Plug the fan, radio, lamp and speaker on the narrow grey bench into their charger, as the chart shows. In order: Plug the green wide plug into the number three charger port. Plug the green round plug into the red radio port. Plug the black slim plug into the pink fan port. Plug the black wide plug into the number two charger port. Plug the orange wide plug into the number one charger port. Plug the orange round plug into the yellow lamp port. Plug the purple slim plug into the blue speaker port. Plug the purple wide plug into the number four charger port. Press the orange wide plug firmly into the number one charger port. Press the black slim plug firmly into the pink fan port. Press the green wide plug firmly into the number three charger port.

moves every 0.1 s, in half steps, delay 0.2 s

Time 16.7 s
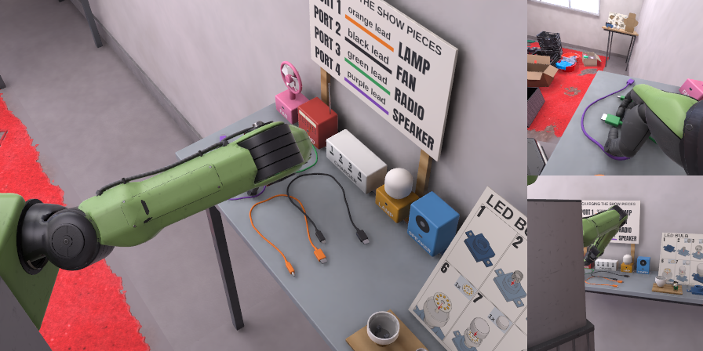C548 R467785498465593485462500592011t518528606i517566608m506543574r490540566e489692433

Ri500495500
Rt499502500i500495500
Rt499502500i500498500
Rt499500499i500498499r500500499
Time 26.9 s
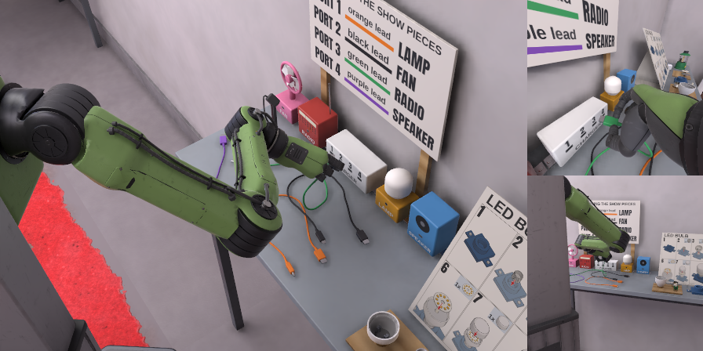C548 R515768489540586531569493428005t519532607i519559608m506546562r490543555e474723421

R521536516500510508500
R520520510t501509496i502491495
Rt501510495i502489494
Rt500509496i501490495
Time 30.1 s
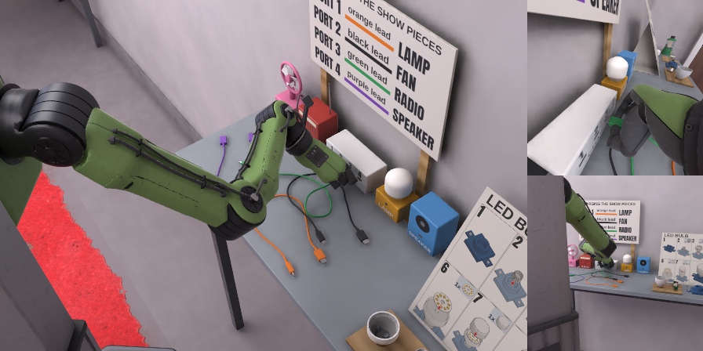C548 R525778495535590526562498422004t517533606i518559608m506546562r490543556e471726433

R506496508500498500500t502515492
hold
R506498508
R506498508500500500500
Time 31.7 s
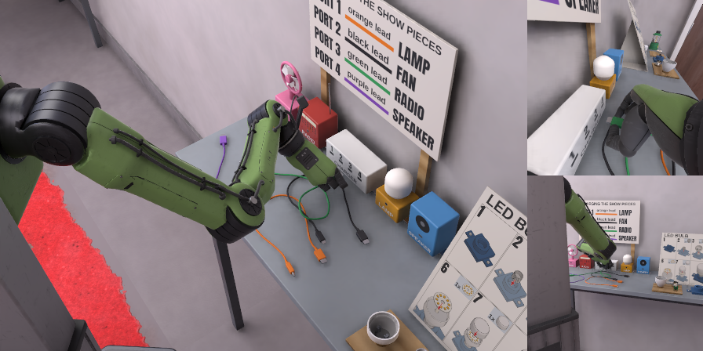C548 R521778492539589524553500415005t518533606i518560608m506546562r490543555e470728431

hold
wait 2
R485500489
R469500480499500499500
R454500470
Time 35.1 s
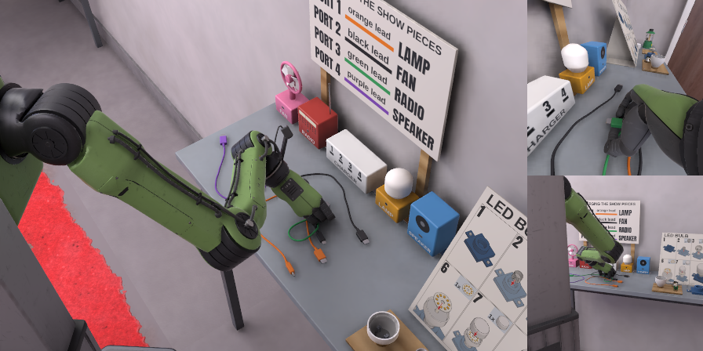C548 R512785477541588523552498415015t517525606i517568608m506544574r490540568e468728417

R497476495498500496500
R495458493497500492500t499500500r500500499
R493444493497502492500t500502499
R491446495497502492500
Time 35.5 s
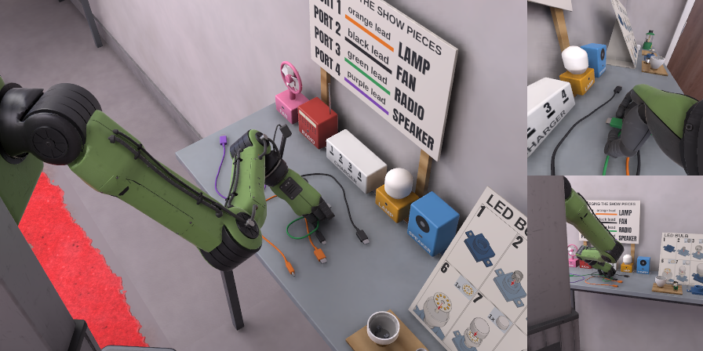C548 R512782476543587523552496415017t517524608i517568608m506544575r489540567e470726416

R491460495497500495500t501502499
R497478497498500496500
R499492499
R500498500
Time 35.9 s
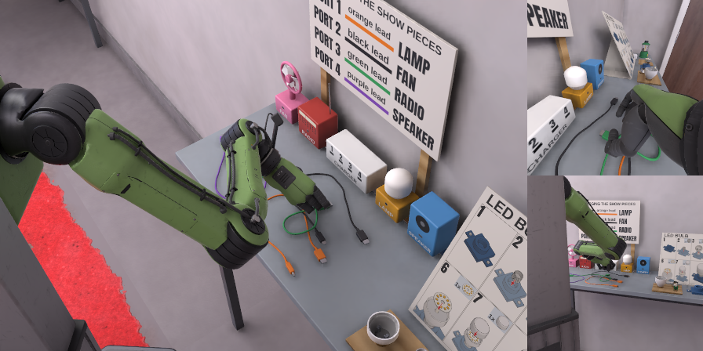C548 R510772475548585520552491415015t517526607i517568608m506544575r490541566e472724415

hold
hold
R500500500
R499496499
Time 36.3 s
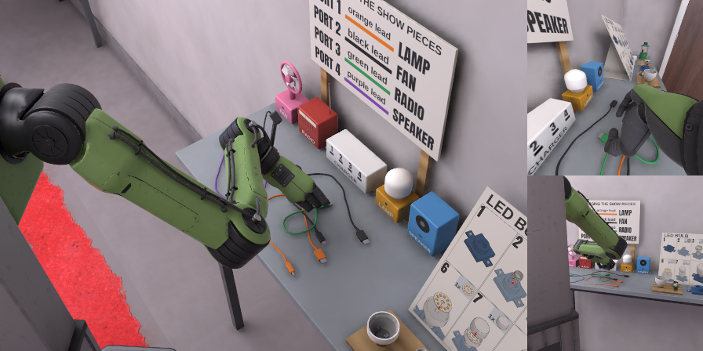C548 R510771475548585520551491415014t517526606i517568608m506544575r490541566e472724415

R494490495499500499500
R485486489500498497500
R475490483501496499500
R471496479503496500500
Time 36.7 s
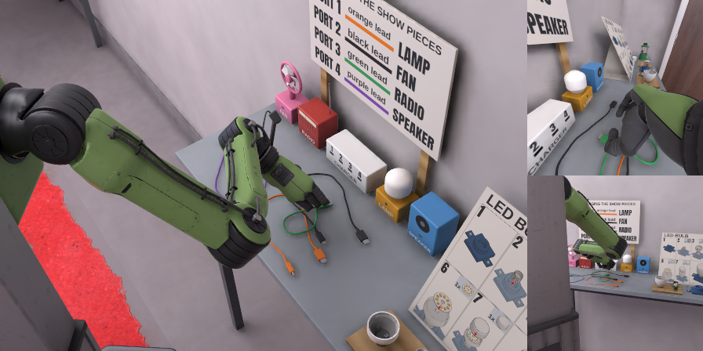C548 R509770474549585520552491415014t517526606i517568608m506544575r490541566e473723414

R475500483
R482500490503498500500
hold
hold
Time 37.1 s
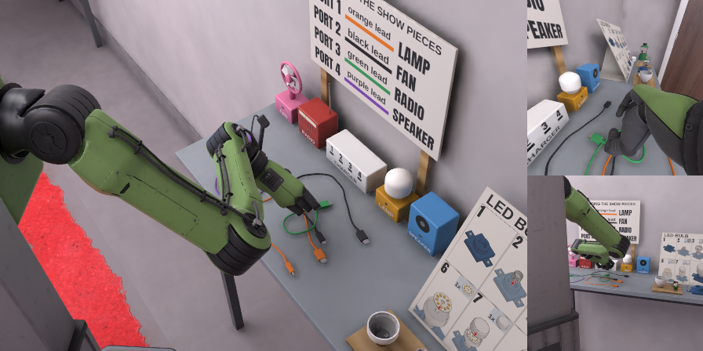C548 R504769471549584523553492416014t517526606i517568608m506544575r490541566e473722409

R500500500
hold
hold
R499512513500504506500
R499524526500508508500
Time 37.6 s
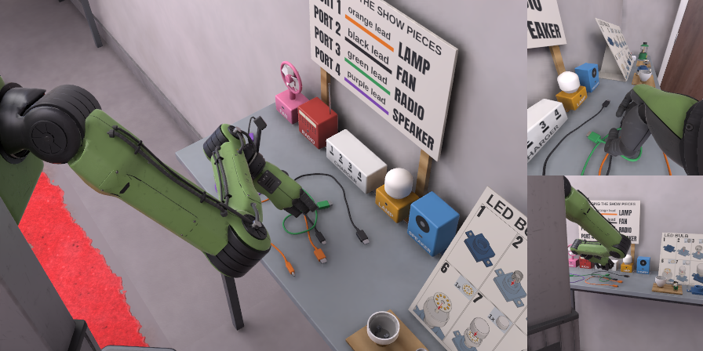C548 R503769470549584524554492416014t517526606i517568608m506544575r490541566e473721409

R500518521500508508500
R500506508
R500500500500500500500
hold
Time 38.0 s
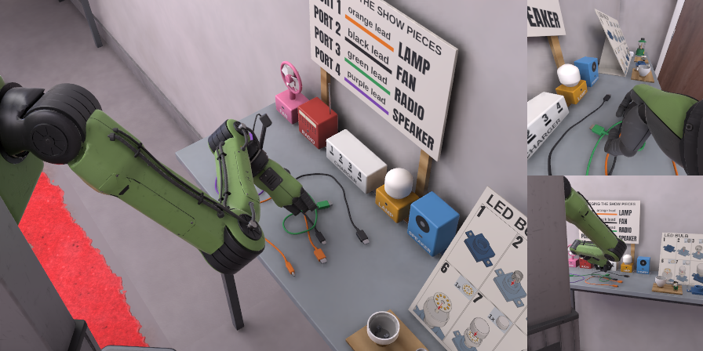C548 R503773474546586521550495414014t517526606i517568608m506544575r490541566e470726414

R499500499
hold
R499500501
hold
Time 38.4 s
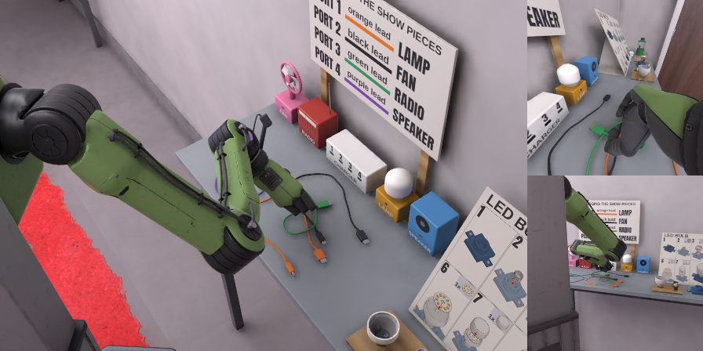C548 R503773474546586522551495414014t517526606i517568608m506544575r490541566e470726413

hold
R497496500
R499482501500500500500e500482500
R500464500e500464500
R500454500e500454500
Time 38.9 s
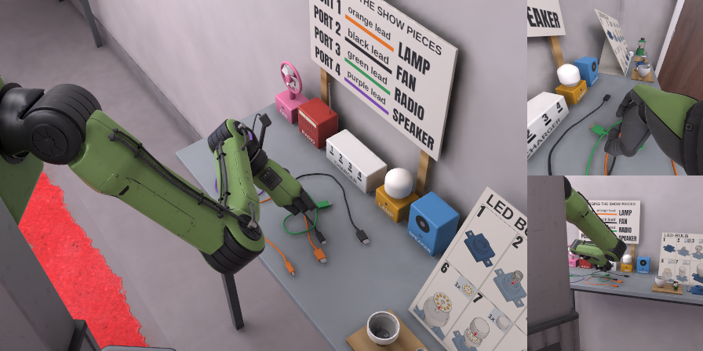C548 R503771474546586522551495414014t517526606i517568608m506544575r490541566e470725414

R500452497e501454499
R501456499e500456500
R500468500e499464499
R500486500e499482499
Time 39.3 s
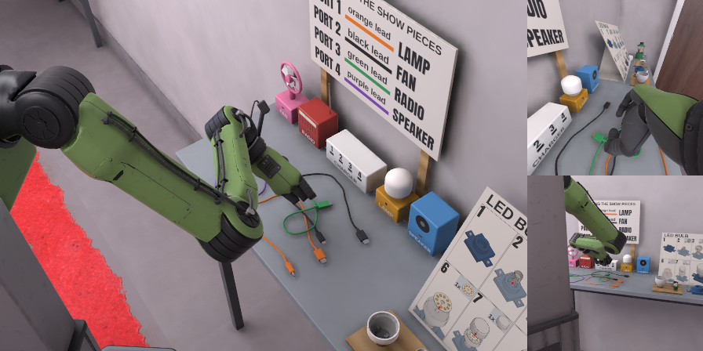C548 R503761474546586522551495414014t517526606i517568608m506544575r490541566e470714414

hold
hold
hold
hold
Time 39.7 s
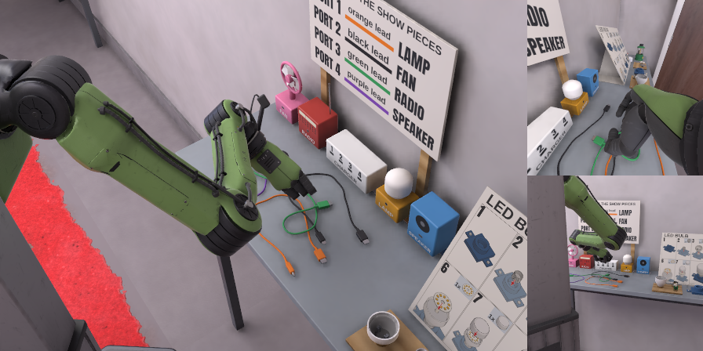C548 R503759474546586522551495414014t517526606i517568608m506544575r490541566e470712413

R499516501500506503500
R499534501499514507500
R500550503498518509500
R502556504496520510500
R500548503498516509500
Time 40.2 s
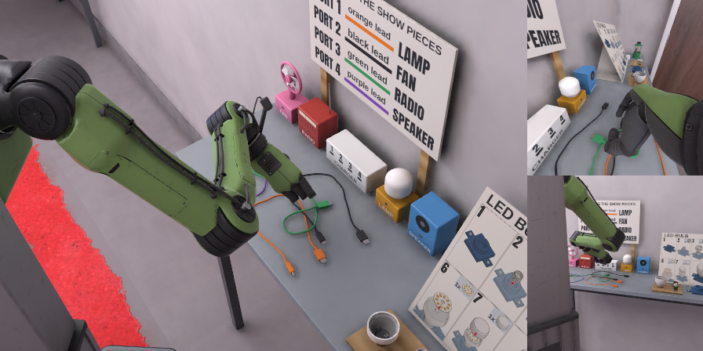C548 R503764474544588518545496411014t517526606i517568608m506544575r490541566e466716417

R499532501497512506500
R499516501
hold
hold
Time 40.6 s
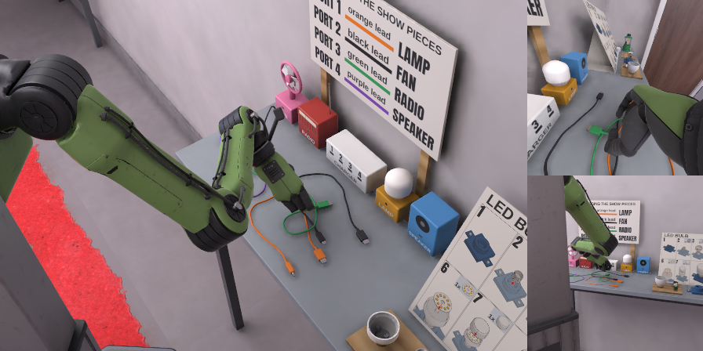C548 R503773474541591512535496406014t517526606i517568608m506544575r490541566e463720422

hold
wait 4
R519512506500500500500
R536526514501500501500
R540536515502500504500
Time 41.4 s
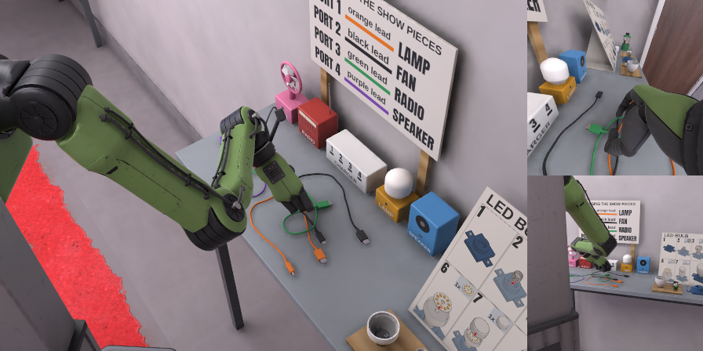C548 R505775475540591512535497406014t517526606i517568608m506544575r490541566e463720423

R532540512502498504500
R519534506502498504500
R506526503503500503500
R500518500
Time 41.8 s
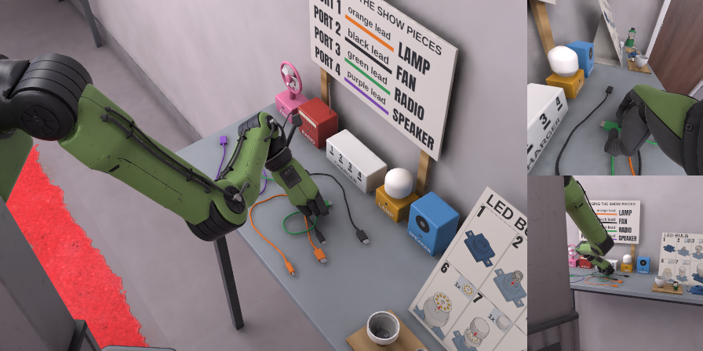C548 R512783477538592513536499407014t517526606i517568608m506544575r490541566e463720428

R500512500501500501500
hold
hold
hold
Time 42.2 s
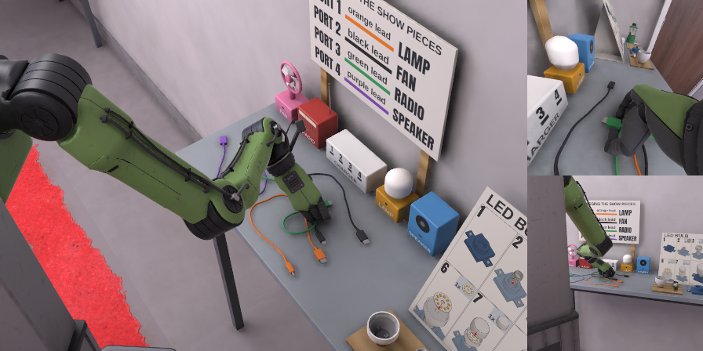C548 R512785477537592514535500406014t517526606i517568608m506544575r490541566e462721428

Rt500501500i500497500
Rt500504500i500495500
hold
Rt500504500i501495500
Ri501495500
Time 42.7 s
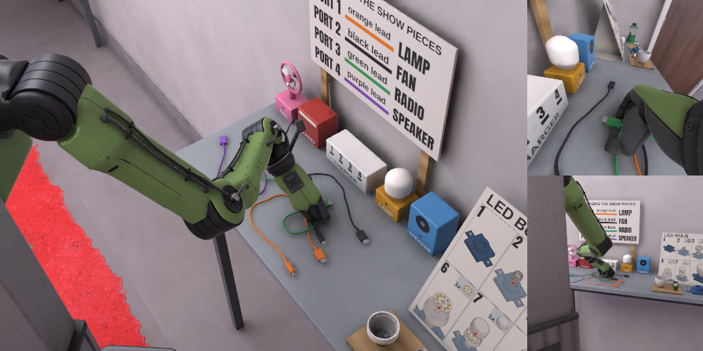C548 R512785477537592514535500406010t518529606i518564608m506544574r490541566e462721428

Ri501495500
Rt500500501i500498500
Rt500502499i500497498m500500499
R500502500t500506498i501493497m500500497r500500497
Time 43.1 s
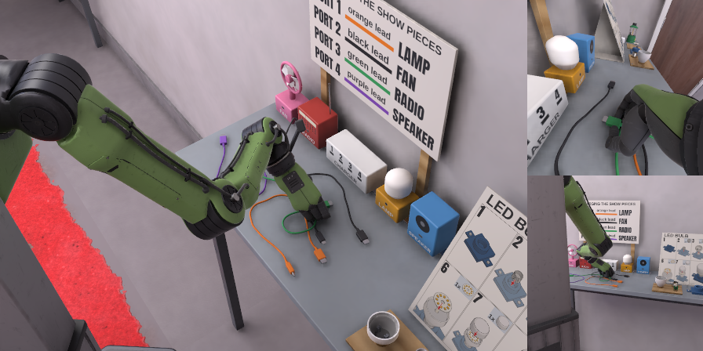C548 R512785477537592514535500406006t518531606i519560608m506544575r490541566e462721428

Rt501510496i502490495
Rt500508497i501491496m500500497r500500497
Rt500509496i501490495m500500497r500500497
Rm500500497
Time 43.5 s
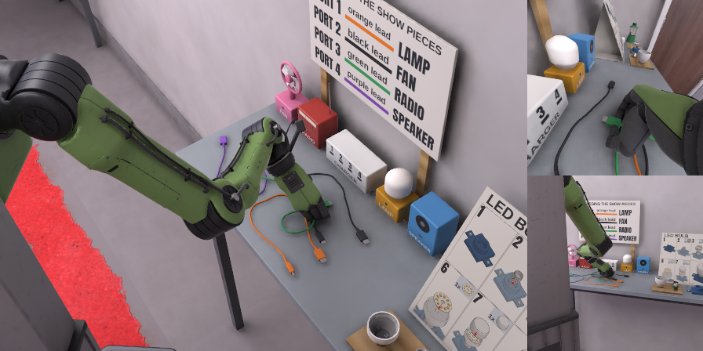C548 R512785477537592514535500407005t518532606i519559608m506544571r490541563e462721428

Rm500500497r500500497
Rm500500497r500500497
R500496500
R500488500499500499500m500500497r500501497
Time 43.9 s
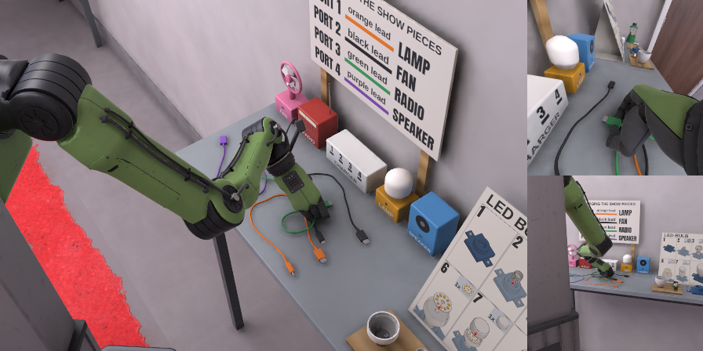C548 R512785477537592514535500407004t518532606i518560608m506544568r490541560e462721429

R500476500497500497500t501506497i502492496m500500497
R499466499498500496500t500503499i501494498r500501498
R499456499497500495500m500501498r500501499
R500450500495500493500
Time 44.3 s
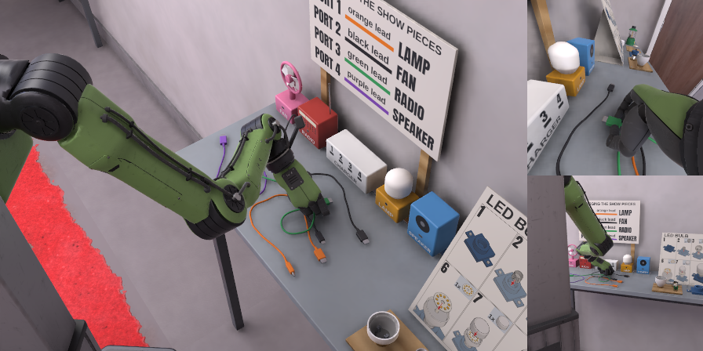C548 R511781477538591513536498407004t518533606i518560608m506544564r490542557e463720427

R500464500t500504498
R500484500
hold
hold
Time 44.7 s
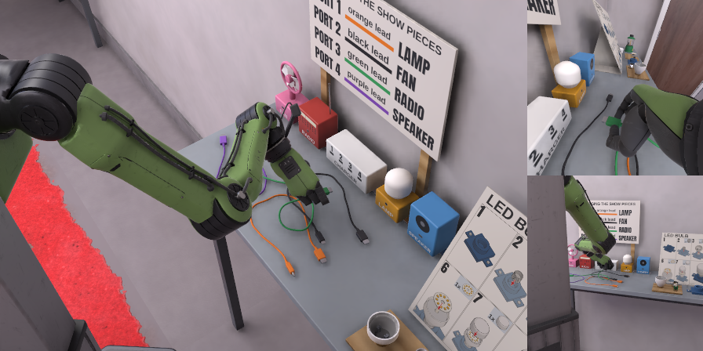C548 R512774477541590511535495407005t518532607i518560609m506545563r490543556e465718426

hold
B500500509
B500500524
R499500501 B500500537
R497500503 B500500538
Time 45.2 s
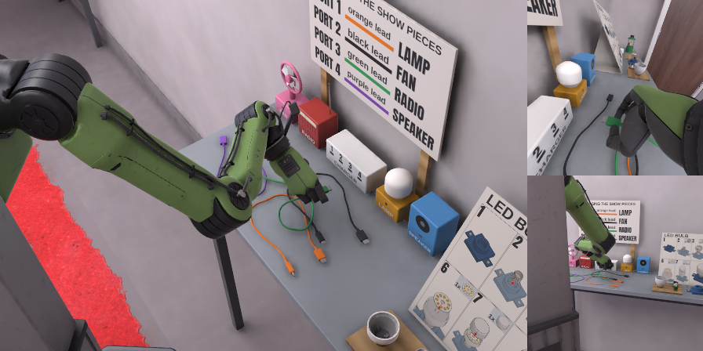C548 R510774481541590512538495408005t518532606i518560609m506545563r490543556e465718429

B500500526
hold
R502500496
hold
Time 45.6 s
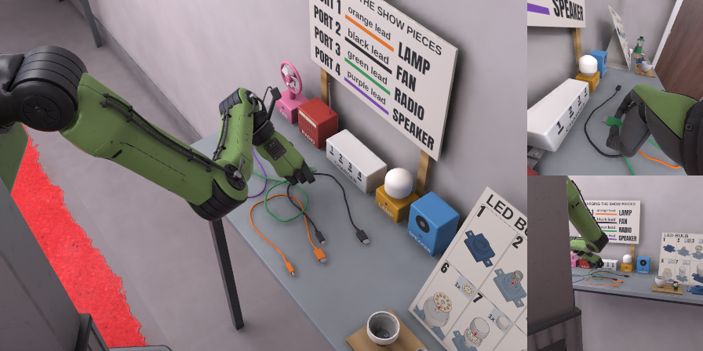C548 R504774493540590515545495411005t518532606i518560609m506545563r490543556e463718437

hold
hold
hold
hold
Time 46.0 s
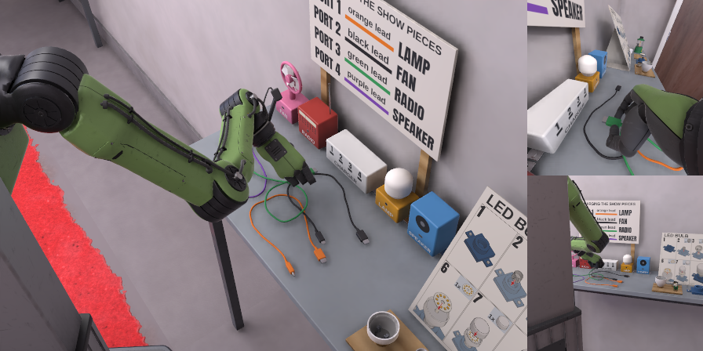C548 R504774492540590515545495411005t518532606i518560609m506545563r490543556e463718437

hold
R522498494502494496500t501506497i502492496
R543498488503486492500
R563504486502482490500
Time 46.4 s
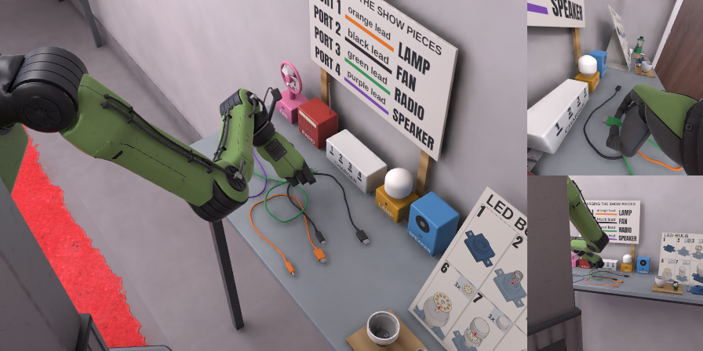C548 R506774492541590516547495412005t518532606i518560609m506545563r490543556e464718436

R570510491503482492500i501492495
R555516501t500507497i501491495
R533520510501496501500t500509496i501489494
R514512509t500511495i502488493
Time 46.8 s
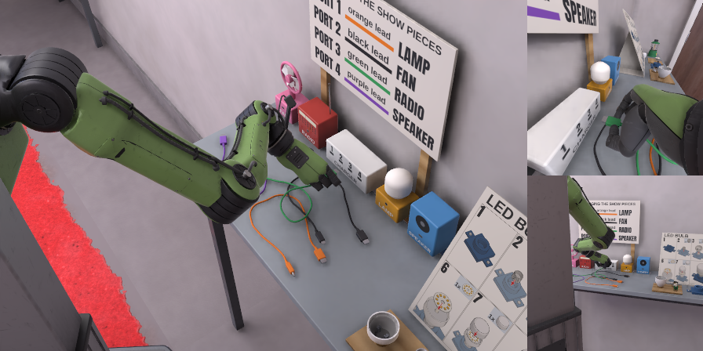C548 R519776490543587523556494417005t518532606i518559608m506545563r490543556e469714432

R503504503t500510495i502489494r500501499
Rt501508496i502491495m500500499
Rt501506497i502492496
hold
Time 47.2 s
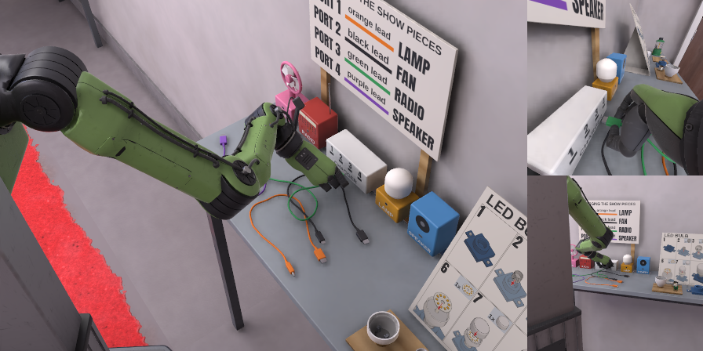C548 R521777491542588523556495418005t518533606i518559608m506545563r490543556e469714434

hold
hold
R507500505499502501500
R514500509496502504500
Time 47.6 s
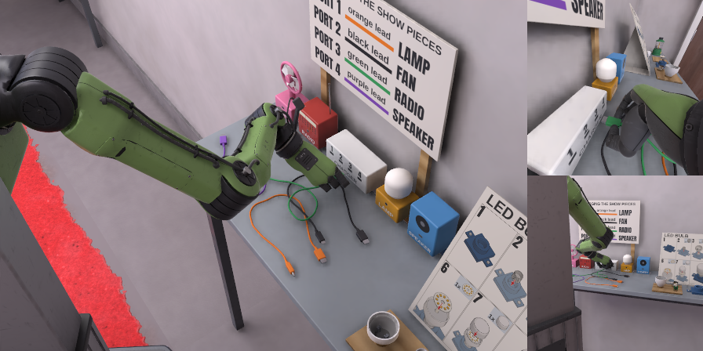C548 R521777491542588523556495418005t518532606i519559609m506545562r490544555e469714434

R512502511
R508500509
R505498506
R506498503
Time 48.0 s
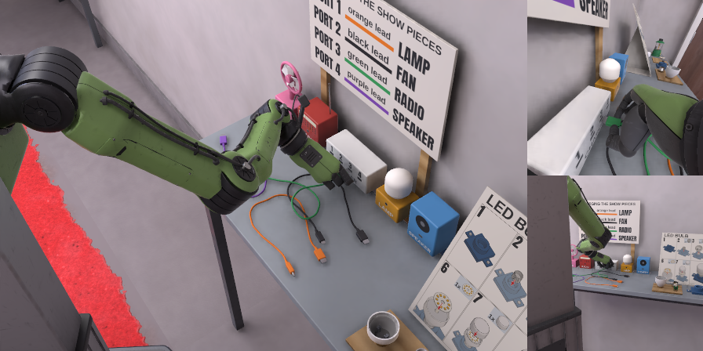C548 R523778493541589521556494417005t518532606i519559609m506545562r490544555e468714438

R508500506499500501500t501507497i501491495
R511502509t501509496i501489494
R512502513501500501500t503510495i502488493
R512500513t503512494i503486492
